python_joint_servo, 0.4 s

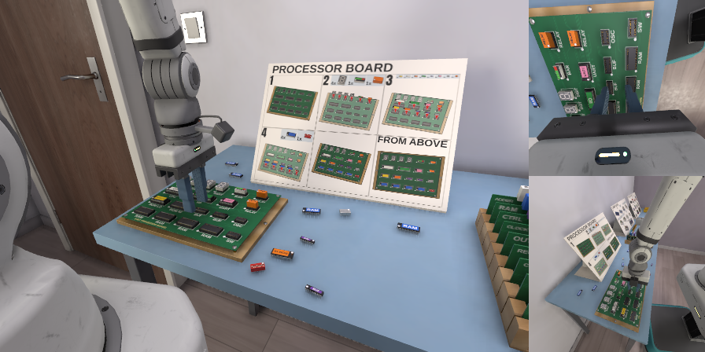R joints -2 26 137 0 18 104, 414 13 54, 0 0 -100, -98 22 0, 29. Torso joints 485. Base. Camera -12 -221 324, 88 20 -44, 19 -98 -6
arm.servo_j([-0.036, 0.448, 2.387, 0.006, 0.309, 1.819])
arm.gripper.move(0.029)
torso.move(0.485)
base.move(0.000, 0.000, 0.000)

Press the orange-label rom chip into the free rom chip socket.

arm.servo_j([0.291, 0.413, 2.475, -0.014, 0.255, 1.463])
